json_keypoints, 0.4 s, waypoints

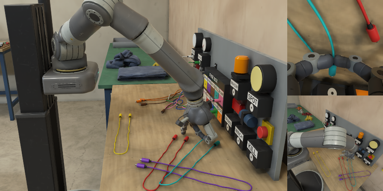R 602 -206 26, 28 18 -94, -41 91 5, 0, tips 0 -15 158, 30 104 172, 0 7 160, -30 101 173. Base. Camera 294 -1254 573, 6 95 -32, 100 -7 -1
{"arm": {"points": [567.8, -227.5, 139.5, 605.6, -215.5, 25.8, 597.5, -197.3, 26.8], "thumb": [0.0, -14.8, 157.6], "index": [30.3, 104.2, 172.0], "middle": [0.0, 6.9, 159.7], "ring": [-30.3, 101.2, 173.3]}, "base": [0.0, 0.0, 0.000]}

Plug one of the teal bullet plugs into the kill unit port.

{"arm": {"points": [566.9, -228.0, 144.7, 604.5, -216.9, 30.9, 596.3, -198.7, 31.7], "thumb": [0.0, -10.7, 155.1], "index": [30.3, 100.6, 174.2], "middle": [0.0, 0.0, 155.3], "ring": [-30.3, 95.2, 176.3]}}
